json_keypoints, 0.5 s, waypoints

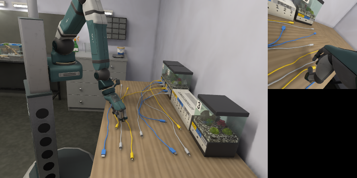R 211 -414 36, 12 8 -99, 11 -99 -7, 14, tips 17 26 106, 17 68 108, 6 43 74. Base. Camera -175 -1076 491, 53 77 -35, 84 -54 8
{"arm": {"points": [196.2, -424.4, 154.4, 209.0, -397.4, 37.0, 212.7, -431.3, 34.5], "thumb": [17.4, 26.3, 106.5], "index": [17.2, 67.8, 107.8], "middle": [6.4, 43.3, 74.1]}, "base": [0.0, 0.0, 0.000]}

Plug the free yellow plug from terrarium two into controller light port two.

{"arm": {"points": [230.2, -398.3, 149.8, 201.1, -400.4, 32.2, 220.8, -428.4, 32.8], "thumb": [16.9, 25.8, 107.1], "index": [17.2, 67.6, 107.8], "middle": [6.5, 43.3, 74.2]}, "base": [-0.1, 0.0, 0.000]}
